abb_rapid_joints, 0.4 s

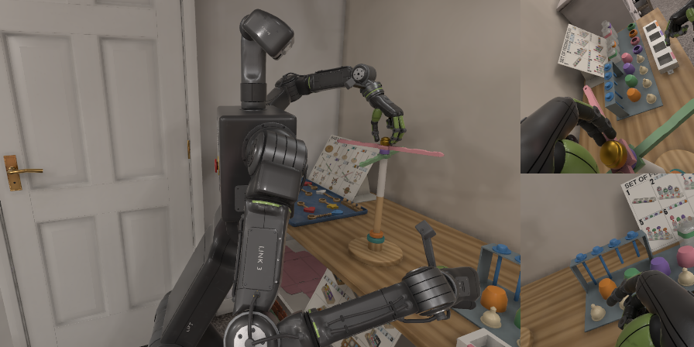R joints -17 29 23 120 81 -57 23, 398 -255 971, 19 85 -49, 98 -19 4, 47, tips 15 4 125, 16 89 126, 6 43 74, -10 40 66, -21 39 60. L joints 125 54 -104 104 118 -61 -8, 458 159 1199, 0 0 -100, -55 84 -1, 38, tips 15 -20 124, 24 -74 125, 6 -73 126, -10 -40 65, -22 -39 58. Torso joints 474. Base. Camera -79 -857 1383, 13 95 -27, 99 -14 0
T_ROB_R: MoveAbsJ [-17.3,29.3,23.0,120.2,81.0,-57.2,23.2], vmax, fine, tool0;
T_ROB_R: g_MoveTo 47.3;
T_ROB_R: Set_thumb [15.3,3.9,124.8];
T_ROB_R: Set_index [15.5,89.0,125.6];
T_ROB_R: Set_middle [6.3,43.3,74.2];
T_ROB_R: Set_ring [-9.8,39.9,66.4];
T_ROB_R: Set_little [-21.3,39.3,60.1];
T_ROB_L: MoveAbsJ [124.6,53.8,-104.4,104.4,117.7,-61.4,-8.1], vmax, fine, tool0;
T_ROB_L: g_MoveTo 38.2;
T_ROB_L: Set_thumb [15.3,-20.3,123.9];
T_ROB_L: Set_index [23.8,-73.6,125.4];
T_ROB_L: Set_middle [6.0,-73.5,125.6];
T_ROB_L: Set_ring [-9.9,-40.2,65.1];
T_ROB_L: Set_little [-21.9,-39.5,57.9];
Set_torso [474.5];
Set_base [0.0,0.0,0.0];

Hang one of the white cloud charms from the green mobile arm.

T_ROB_R: MoveAbsJ [-17.3,29.3,23.0,120.2,81.0,-57.2,23.0], vmax, fine, tool0;
T_ROB_R: g_MoveTo 46.8;
T_ROB_R: Set_thumb [15.5,4.4,124.8];
T_ROB_R: Set_index [15.5,88.9,125.6];
T_ROB_R: Set_middle [6.3,43.2,74.2];
T_ROB_R: Set_ring [-9.8,39.9,65.5];
T_ROB_R: Set_little [-21.0,39.3,60.2];
T_ROB_L: MoveAbsJ [126.6,52.8,-103.0,102.1,120.0,-64.3,-8.6], vmax, fine, tool0;
T_ROB_L: g_MoveTo 38.1;
T_ROB_L: Set_thumb [15.4,-20.4,123.9];
T_ROB_L: Set_index [23.8,-74.3,125.4];
T_ROB_L: Set_middle [5.9,-73.4,125.7];
T_ROB_L: Set_ring [-9.9,-40.3,65.6];
T_ROB_L: Set_little [-20.8,-39.5,59.1];
